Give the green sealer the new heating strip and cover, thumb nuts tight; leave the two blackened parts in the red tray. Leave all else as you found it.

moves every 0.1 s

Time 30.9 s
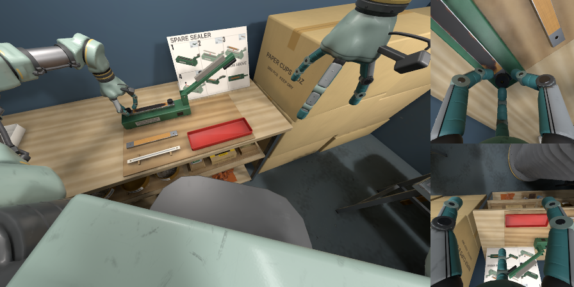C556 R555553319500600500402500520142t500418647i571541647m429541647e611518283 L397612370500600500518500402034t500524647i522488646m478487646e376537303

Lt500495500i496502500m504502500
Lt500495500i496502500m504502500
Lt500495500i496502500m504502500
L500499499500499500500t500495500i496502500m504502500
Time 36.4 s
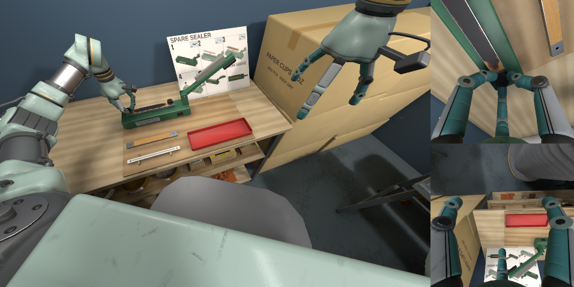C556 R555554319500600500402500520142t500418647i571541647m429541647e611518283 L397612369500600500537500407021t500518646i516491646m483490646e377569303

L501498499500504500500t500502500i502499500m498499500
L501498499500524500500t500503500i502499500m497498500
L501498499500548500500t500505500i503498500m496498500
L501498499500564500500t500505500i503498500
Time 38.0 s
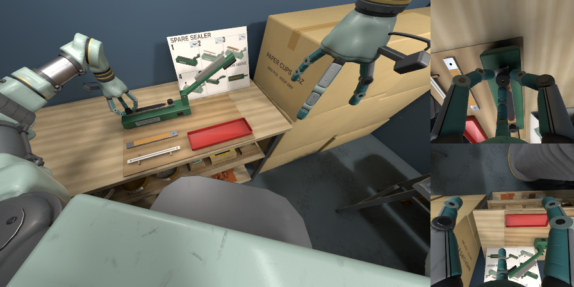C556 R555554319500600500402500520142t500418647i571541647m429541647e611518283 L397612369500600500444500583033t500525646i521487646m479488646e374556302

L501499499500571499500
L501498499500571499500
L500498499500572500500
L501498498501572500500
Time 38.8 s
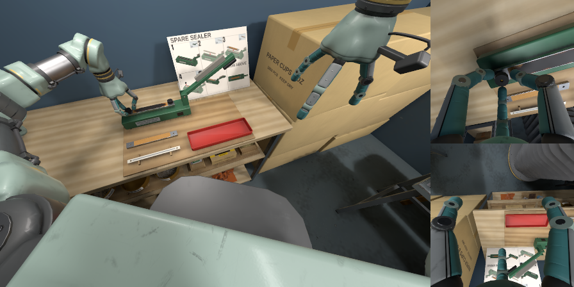C556 R556554319500600500402500520142t500418647i571541647m429541647e611518283 L397612369500600500591500542033t500525646i521487646m479488646e374551302

L501499499500571500500
L501498499500571500500
L500498498500572500500
L501498499500572500500
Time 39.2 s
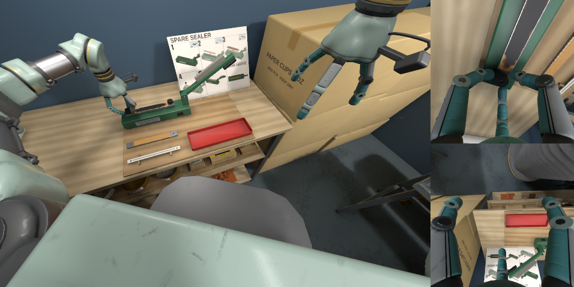C556 R555554319500600500402500520142t500418647i571541647m429541647e611518283 L397612369500600500591500458033t500525646i521487646m479488646e374549302

L501498498500569500500
L501498499500555500500
L501498499500540500500
L500498499500528500500
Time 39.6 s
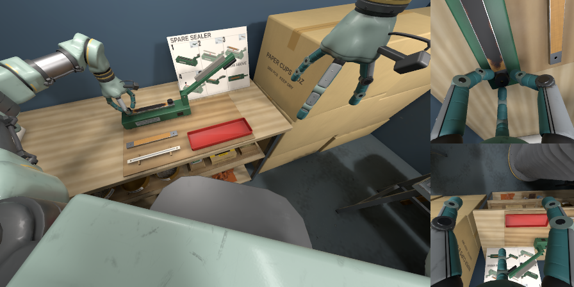C556 R555554319500600500402500520142t500418647i571541647m429541647e611518283 L397612370500600500548500412033t500525646i521487646m479488646e374548302

L501498499500524500500
Re499500501 L501499498500523500500e503492503
L503499499500520500500e506480505
L502498499500514500500e507471504
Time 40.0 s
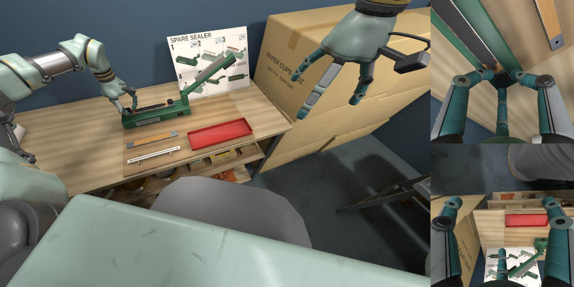C556 R556553319500600500402500520142t500418647i571541647m429541647e611517283 L397612370500600500523500403033t500525646i521487646m478488646e374545303

L500497499500508500500e508472505
Le507479504
L499498498500502500500
hold
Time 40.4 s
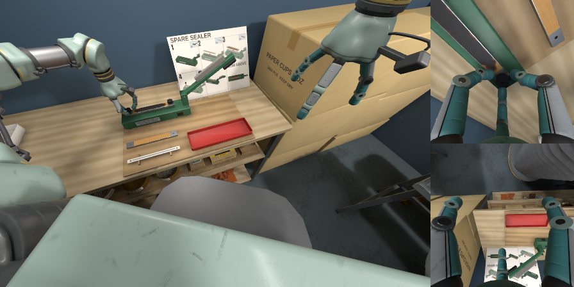C556 R555554319500600500402500520142t500418647i571541647m429541647e611517283 L396612370500600500518500402033t500525646i521487646m478488646e376537304

hold
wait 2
Lt500496500i496502500m504502500
hold
Lt500496500
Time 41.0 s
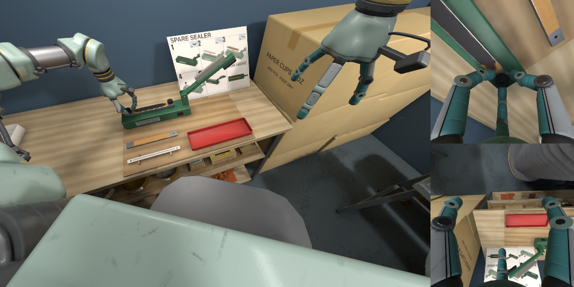C556 R555554319500600500402500520142t500418647i571541647m429541647e611517283 L397612369500600500518500402028t500522646i519489646m481489646e376537303

L500499499501499500500t500496500i496502500m504502500
Lt500496500i496502500m504502500
Lt500496500i496502500m500499500
Lt500496498i495503497m506503497
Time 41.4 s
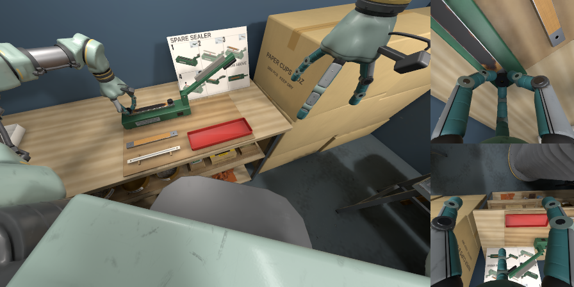C556 R555554319500600500402500520142t500418647i571541647m429541647e611517283 L396612370500600500519500402023t500518647i517490647m482490647e375537303

Lt500488493i484510490m517510490
Lt500484491i480512487m521513487
L501498499500496500500m520511488
L501497498500476500500e504498505
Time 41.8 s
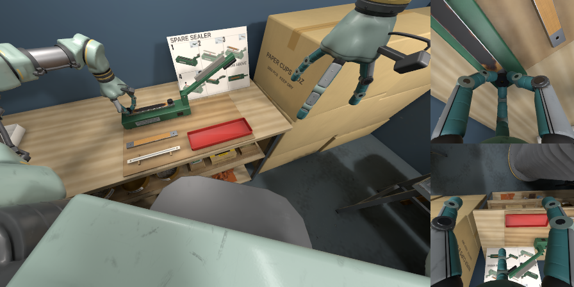C556 R555554319500600500402500520142t500418647i571541647m429541647e611517283 L396612370500600500522500402019t500517646i516491646m484491645e376537303

L501497498500453500500i480511488m520511488
L501497498500436500500t500484492i479511487m520512488
L501498498500431500500i478511487m520513488
L501497498500429500500t500482491i476512485m521514486
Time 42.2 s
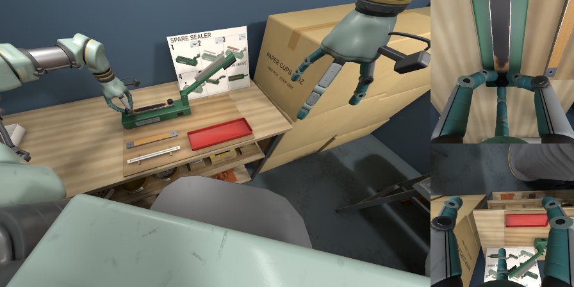C556 R556554319500600500402500520142t500418647i571541647m429541647e611517282 L397612369500600500582500442019t500517645i516492646m485490645e376537303

L501497498500429500500t500480490i474513483m523516484
L501497498500428500500t500479488i472514481m525516482
L501498498500428500500
L501497498500429500500e502501502
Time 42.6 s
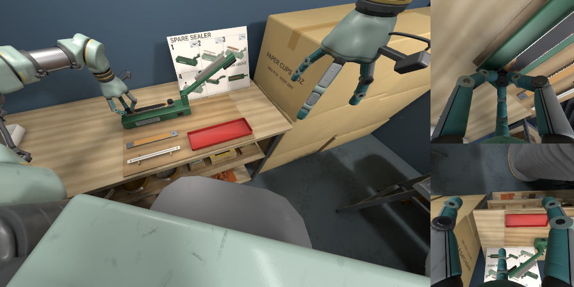C556 R556554319500600500402500520142t500418647i571541647m429541647e611517282 L397612369500600500597500525019t500517645i516492646m485491645e375539303

L501497498500429500500m524517482
L501497498500429500500
L501497498500428500500
L501497498500428500500
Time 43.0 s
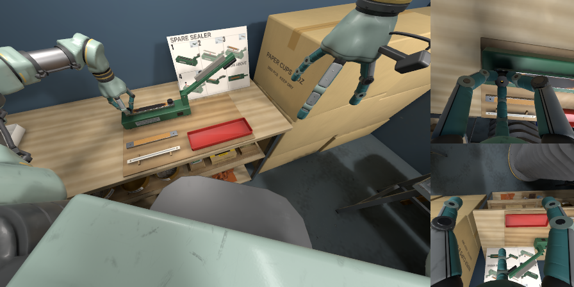C556 R556553319500600500402500520142t500418647i571541647m429541647e611517282 L397612369500600500545500590019t500517646i516492646m485491645e375540303

L501497498500429500500
L501497498500429500500i472513482m524516483
L501497498500429500500
L501497498499428500500e503501503
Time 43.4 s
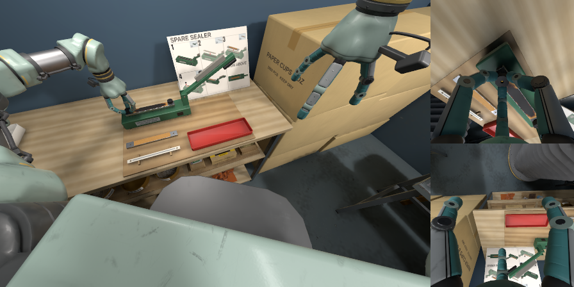C556 R556553319500600500402500520142t500418647i571541647m429541647e612517282 L397612369500600500461500592019t500517646i515491645m485491645e374542302

L501497498499428500500
L501497498500429500500
L501497498500429500500
L501497498500429500500
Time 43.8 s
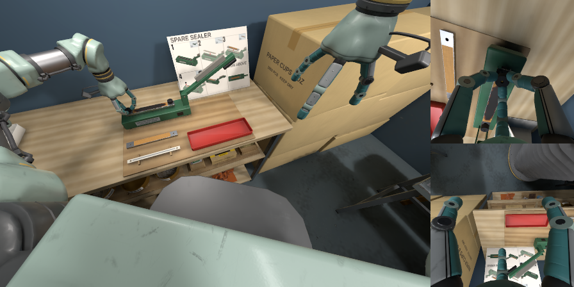C556 R556553319500600500402500520142t500418647i571541647m429541647e612517282 L396612369500600500405500531019t500517646i515491645m484492645e374542302

L501497498500428500500
L501497498500429500500
L501497498500429500500
L501497498500429500500
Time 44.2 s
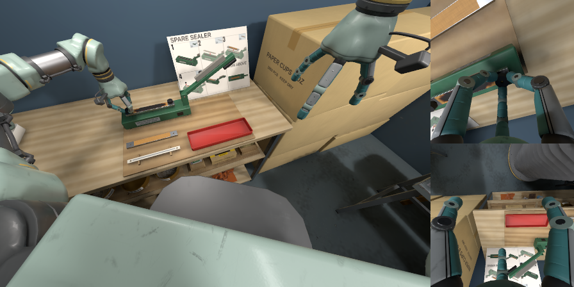C556 R556553319500600500402500520142t500418647i571541647m429541647e612517282 L396612369500600500415500448019t500517645i515491645m484492646e374545302

L501497499500428500500e503503504
L501497499500428500500
L501497499500432500500
L501497499500449500500
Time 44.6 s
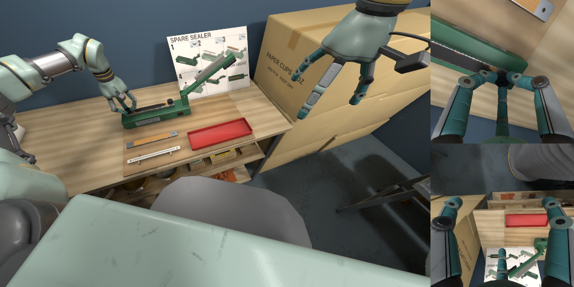C556 R556553319500600500402500520142t500418647i571541647m429541647e611517282 L397612369500600500482500402019t500517645i515491646m484492646e374546302

Re498500502 L501497499500468500500e502512503
Re499501502 L501497499500482500500e502523503
L501497499500487500500e503530502
L501497499500488500500e504531502
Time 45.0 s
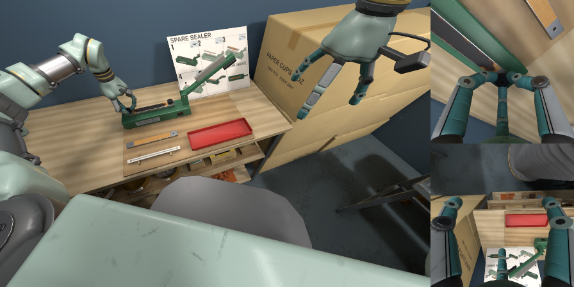C556 R556553319500600500402500520142t500418647i571541647m429541647e611517283 L397612370500600500507500400019t500517645i515491645m484492646e374552302

L501497499500488500500e506530503
L501497499501488500500e507529504
L501497499501488500500e507525503
L501497499501488500500e508522505
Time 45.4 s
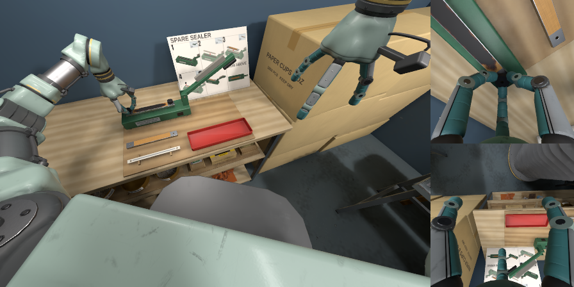C556 R556554319500600500402500520142t500418647i571541647m429541647e611518283 L397612370500600500521500402019t500517645i515491645m484492646e375562302

L500497499500488500500e509520505
L500497498500487500500
L500497498500488500500
hold
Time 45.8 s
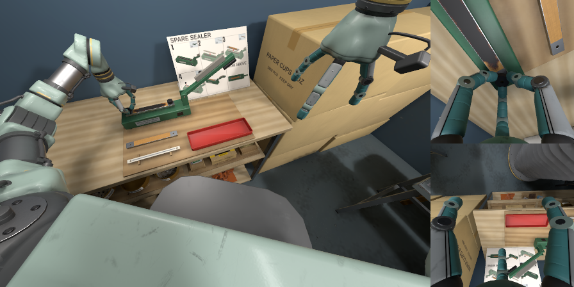C556 R556554319500600500402500520142t500418647i571541647m429541647e611518283 L396612369500600500535500406019t500517645i515491646m484491645e377568303

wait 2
Lt500481490i476513484m524514485
Lt500491496i488506494m511507494
Lt500501500i500500501m499500500
L501498499500504500500t500502500i501499500m498499500
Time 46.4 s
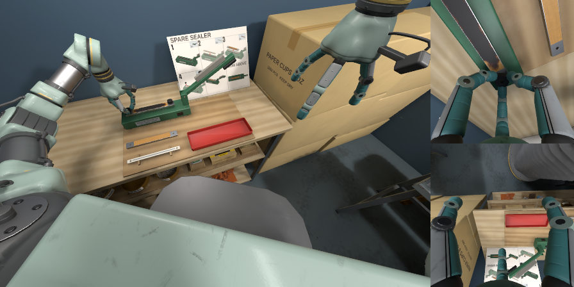C556 R555554319500600500402500520142t500418647i571541647m429541647e611518283 L396612369500600500537500407021t500518646i516491646m484491646e377569303

L501498499500524500500t500503500i502499500m498499500
L501498499500547500500t500503500i502498499m497499500
L501498499500564500500
L501498498500570500500
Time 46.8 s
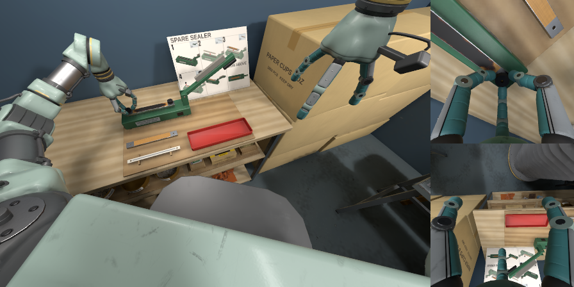C556 R555554319500600500402500520142t500418647i571541647m429541647e611518283 L397612370500600500493500400027t500522646i518489646m481489646e376566303

L501498498500571500500t500502500i502499500m499499500
L501498498501571500500t500502500i502499500m499499500
L501499499501571500500t500502500m499499500
L500499499500571500500i502500501
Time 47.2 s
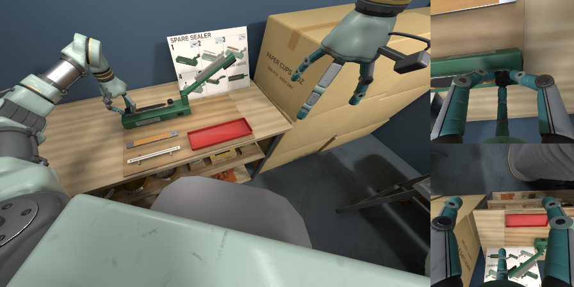C556 R555554319500600500402500520142t500418647i571541647m429541647e611518283 L397612370500600500420500441031t500524646i520488646m480489646e375562302

L501498499500571500500
L501498499500571500500m499499500
L501498498500571500500t500501501
L501498498500572500500
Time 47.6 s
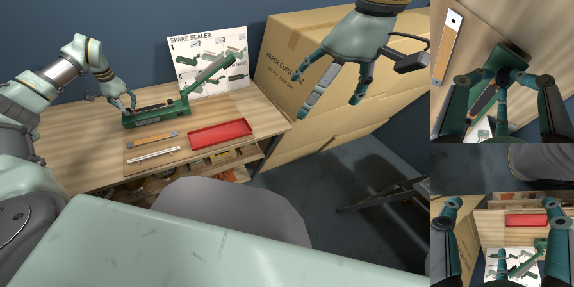C556 R555554319500600500402500520142t500418647i571541647m429541647e611518283 L397612370500600500403500522033t500524646i522488647m479488646e374559303

L501498498500572500500
L501498499501571500500
L500498499501571500500
L500498499500571500500
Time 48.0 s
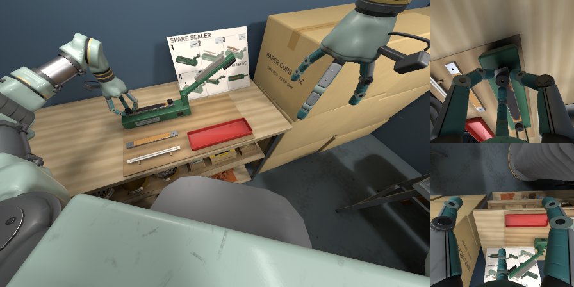C556 R555554319500600500402500520142t500418647i571541647m429541647e611518283 L397612370500600500454500589034t500525647i522488647m478487646e374556302

L501498498500571500500
L501498499500571500500
L501498498500571500500
L501498499501571500500
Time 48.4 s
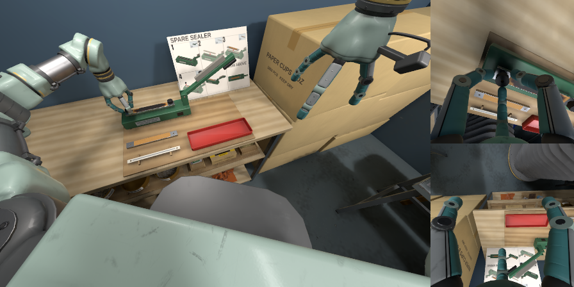C556 R556554319500600500402500520142t500418647i571541647m429541647e611518283 L396612370500600500537500593034t500525647i522488647m478487646e374553302

L501498498500571500500
L501498499500572500500
L501498499500572500500
L501499499500571500500
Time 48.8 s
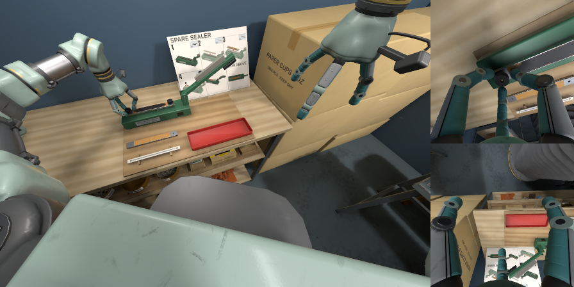C556 R556554319500600500402500520142t500418647i571541647m429541647e611518283 L397612370500600500595500532034t500525647i522488647m478487646e374551302

L501498499500571500500
L500498498500571500500
L501498499500572500500
L501498498500569500500
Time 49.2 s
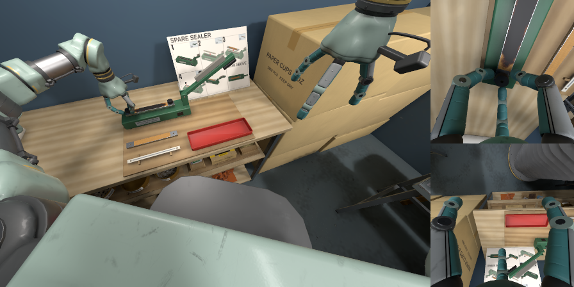C556 R555554319500600500402500520142t500418647i571541647m429541647e611518283 L396612370500600500586500449034t500525647i522488647m478487646e374549302

L501498499500555500500
L501498499500539500500
L500498499500527500500
L501498498500523500500
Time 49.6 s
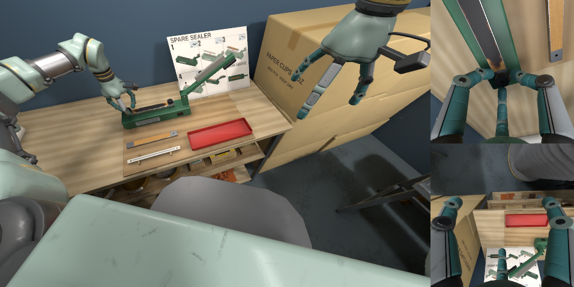C556 R555554319500600500402500520142t500418647i571541647m429541647e611518283 L397611370500600500546500411034t500525647i522488647m478487646e374547302

L501499498500522500500e503494503
L502499499500520500500e505483504
L502498499500515500500e508471506
L501498499500509500500e509469506
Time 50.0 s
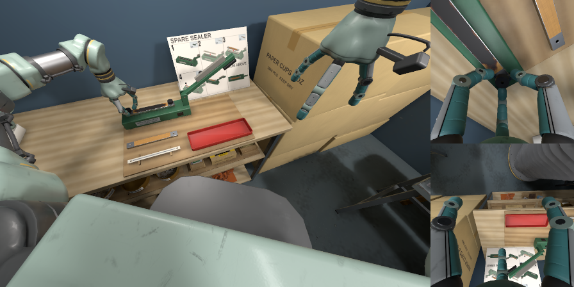C556 R556554319500600500402500520142t500418647i571541647m429541647e611518283 L397612370500600500522500403034t500525647i522488647m478487646e375543303

L499497498500505500500e508476505
Le506484503
hold
hold
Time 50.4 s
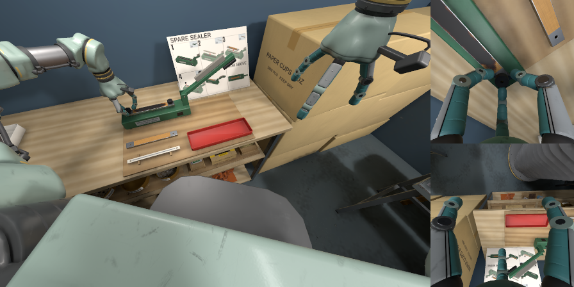C556 R555554319500600500402500520142t500418647i571541647m429541647e611518283 L396611369500600500518500402034t500525647i522488647m478487646e376536303

hold
hold
Lt500496500i496502500m502501501
L501498499t500494500i495503500m503502501
Lt500494499i495503499m504502500
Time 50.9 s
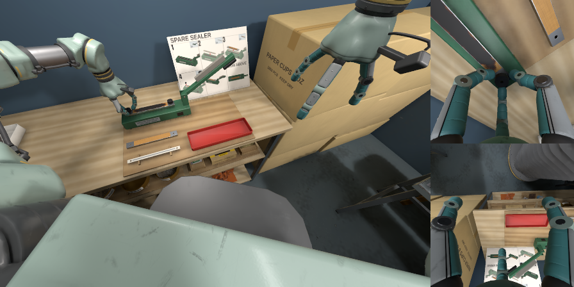C556 R555554319500600500402500520142t500418647i571541647m429541647e611518283 L396612369500600500518500402029t500522647i519489647m479488647e376535303

Lt500494500i495503500m505503500
Lt500494500i495503500m505503500
L500498499501499500500t500500499i499500500m505503500
Lt500491495i489506494m511506494
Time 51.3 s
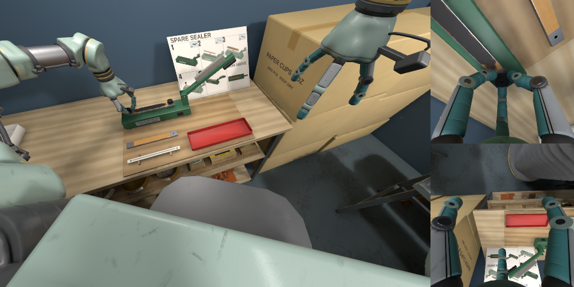C556 R555554319500600500402500520142t500418647i571541647m429541647e611518283 L396611370500600500518500402023t500519648i517490648m483490648e376535304

Lt500482490i478512486m521512486
Lt500481491i477513485m521512486
L501498499500496500500t500483492i478511487m519511488
L501498499500476500500t500483491i477511486m521511487
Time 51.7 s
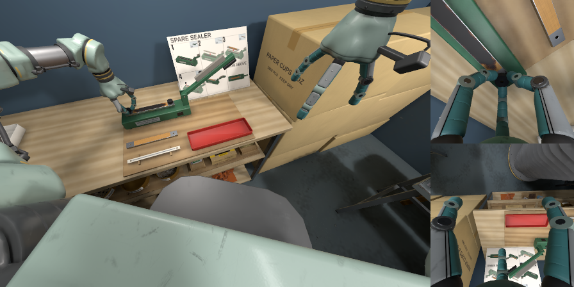C556 R555554319500600500402500520142t500418647i571541647m429541647e611518283 L396612370500600500520500402020t500517646i517492646m484491646e376536303

L501498499500453500500t500481490i474513484m523513485
L501498499500437500500t500482491i476511485m522512486
L501497499500431500500t500484492i478509487m519512488
L501497499500429500500t500483491i476509486m520513487
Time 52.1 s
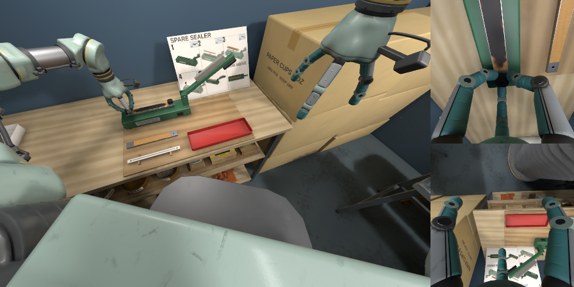C556 R555554319500600500402500520142t500418647i571541647m429541647e611518283 L397612370500600500575500433019t500517646i517493646m485490646e376537303

L500497499500428500500t500481490i474511484m522515485
L500498498500428500500t500479488i471512481m525516482
L500498498500428500500t500478487i470513480m527516481e502502503
L500497498500429500500
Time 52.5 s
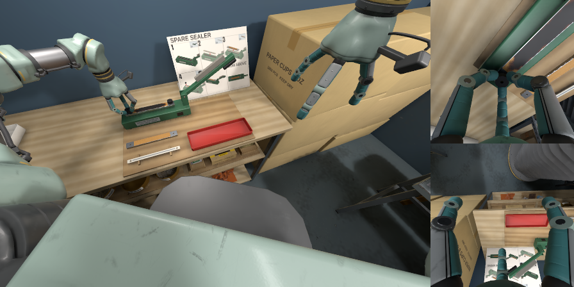C556 R555554319500600500402500520142t500418647i571541647m429541647e611518283 L396612370500600500599500514019t500517646i516493646m484491646e375538303

L500497498500429500500t500478488
L500497498500429500500
L500497498500428500500
L501497498500428500500
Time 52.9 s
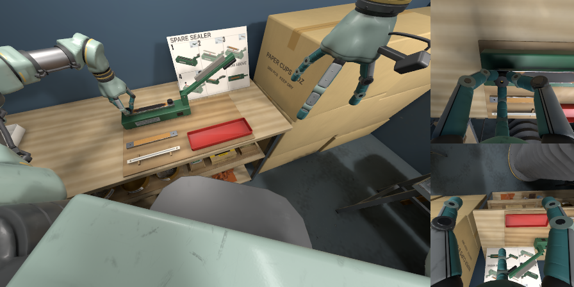C556 R555554319500600500402500520142t500418647i571541647m429541647e611518282 L396612370500600500554500584019t500517646i516493646m484491646e375539303

L501497498500428500500
L501497497499429500500i470511480m527517480e503502504
L501497497499429500500
L501497497499429500500
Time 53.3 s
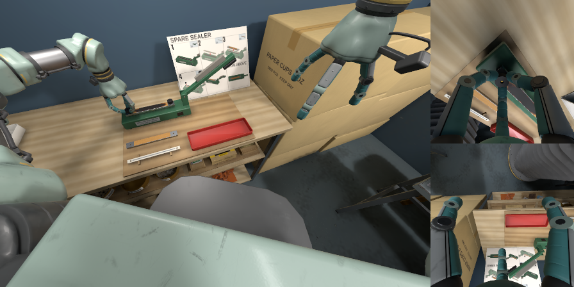C556 R556553319500600500402500520142t500418647i571541647m429541647e611518282 L396612370500600500471500596019t500517646i516493646m484491646e375540303

L501497498500429500500
L502497498500429500500
L502497498500428500500
L502497498500428500500
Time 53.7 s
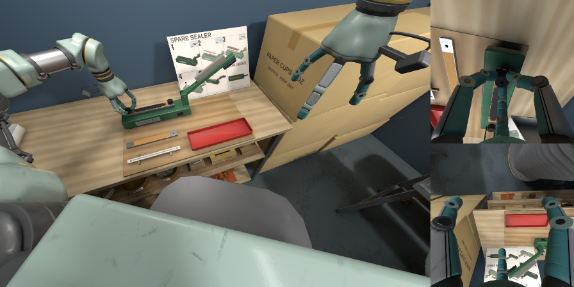C556 R556553319500600500402500520142t500418647i571541647m429541647e612518283 L396611370500600500409500541019t500517646i516492646m484491646e374542302

L502497498500429500500e502503503
L502497498500429500500
L502497499500429500500
L501497499500428500500
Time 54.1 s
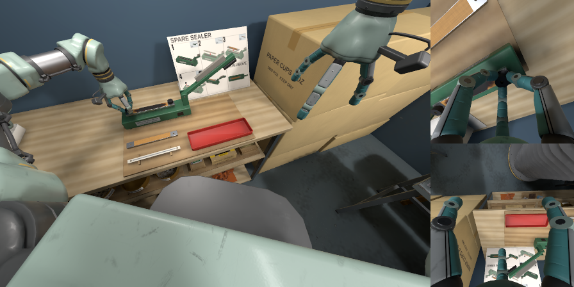C556 R556554319500600500402500520142t500418647i571541647m429541647e612518283 L397612369500600500410500457019t500517646i516492646m484491646e374544302

L501497499500428500500
L501497499500429500500
L501497499500432500500
L501497499500449500500
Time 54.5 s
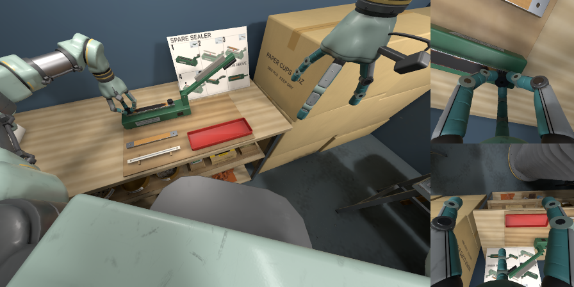C556 R556554319500600500402500520142t500418647i571541647m429541647e611518283 L397612369500600500473500404019t500517646i516492646m484491646e374546302

L501497500500468500500e502511504
Re499500501 L501497500500482500500e502521503
Re499500501 L501497500500487500500t500484492i476507486m522513486e503530503
L500497499501488500500t500483491i475507485m523513485e504533503
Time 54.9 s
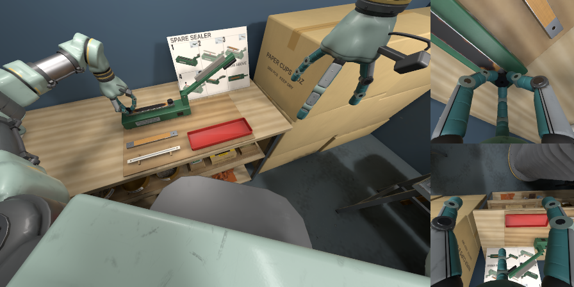C556 R556554319500600500402500520142t500418647i571541647m429541647e611518283 L397611370500600500505500400019t500517646i516492646m484491646e374552303

L500497499501488500500t500480490i472509483m525514483e505530503
L500497499501488500500t500478488i471512481m528516480e506528503
L500497499500488500500e507524503
L500497499500488500500i472514481e508521505
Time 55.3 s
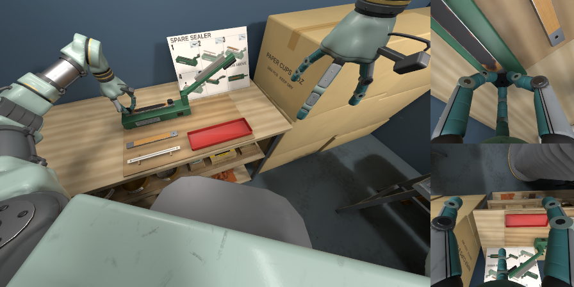C556 R556554319500600500402500520142t500418647i571541647m429541647e611518283 L397612370500600500520500402019t500517646i515490646m484491646e375562302

L500497499500488500500e509519506
L500497499500488501500
L500498499500489501500
hold
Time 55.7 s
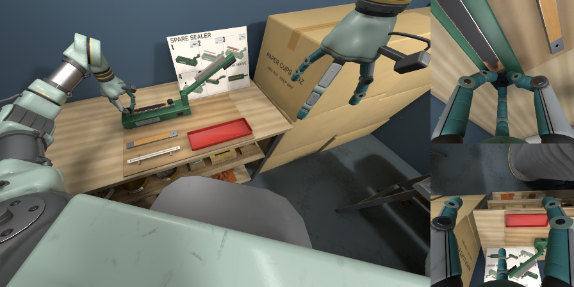C556 R555554319500600500402500520142t500418647i571541647m429541647e611518283 L397612370500600500534500406019t500517646i515491646m484491646e377568303

hold
hold
L500497499501500500500t500479489i473513482m526515482
Lt500490495i486507493m513508493
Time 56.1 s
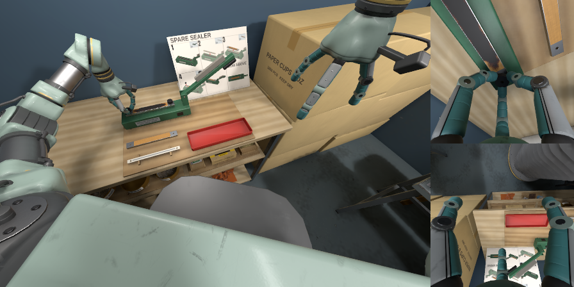C556 R555554319500600500402500520142t500418647i571541647m429541647e611518283 L396612370500600500537500407019t500517646i515491646m484491646e377569303

Lt500501500i499500500m500500501
Lt500502500i501499500m499499500
L500498498500505500500t500502500i501498500m498499500
L501498498500524500500t500502499i502498499m497498499
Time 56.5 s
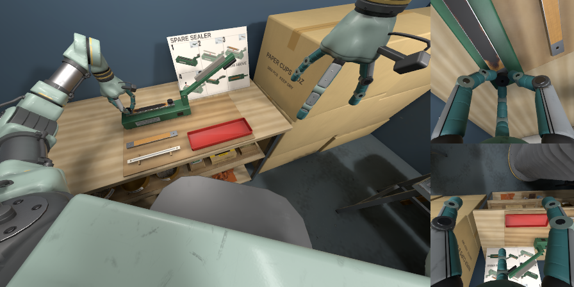C556 R555554319500600500402500520142t500418647i571541647m429541647e611518283 L396611370500600500536500407024t500520647i518490647m483490647e377569303

L501498498500547500500t500504499i503497499m496498499
L501498499500563500500t500504500i504497500m496498500
L501498499500569500500i503498500
L501498499500570500500
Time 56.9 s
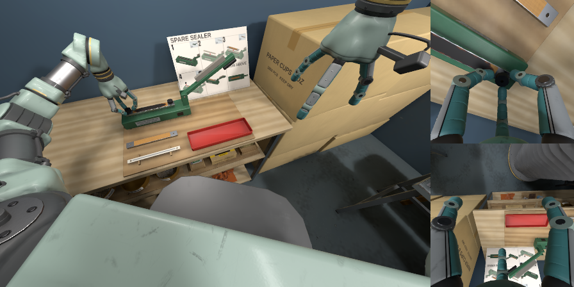C556 R555554319500600500402500520142t500418647i571541647m429541647e611518283 L396611370500600500472500404033t500524646i521487646m479488646e376565303

L501499498500570500500
L501499498500570500500
L501499498500570500500
L501498499501570500500i500501500
